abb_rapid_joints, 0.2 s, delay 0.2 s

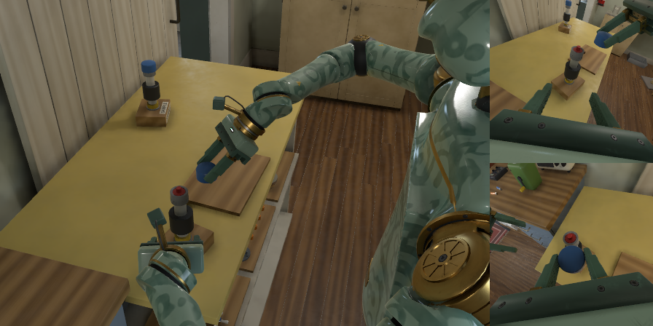R joints 78 51 -85 116 -143 57 21, 526 -130 236, 55 43 -71, 62 -78 0, 46. L joints 46 39 -54 100 -112 47 -43, 518 56 193, 34 -80 -50, -92 -39 0, 72. Torso joints 386. Base. Camera 183 651 894, 25 -76 -60, -95 -32 2
T_ROB_R: MoveAbsJ [78.0,51.2,-85.0,115.6,-142.6,56.5,20.8], vmax, fine, tool0;
T_ROB_R: g_MoveTo 46.2;
T_ROB_L: MoveAbsJ [46.0,38.6,-54.0,100.1,-112.0,47.3,-42.7], vmax, fine, tool0;
T_ROB_L: g_MoveTo 72.0;
Set_torso [385.7];
Set_base [0.0,0.0,0.0];

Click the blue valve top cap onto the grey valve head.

T_ROB_R: MoveAbsJ [78.2,47.5,-85.4,111.4,-142.6,56.0,20.7], vmax, fine, tool0;
T_ROB_R: g_MoveTo 36.4;
T_ROB_L: MoveAbsJ [45.9,38.5,-54.0,99.9,-111.7,47.3,-43.0], vmax, fine, tool0;
Set_base [0.0,0.1,0.0];
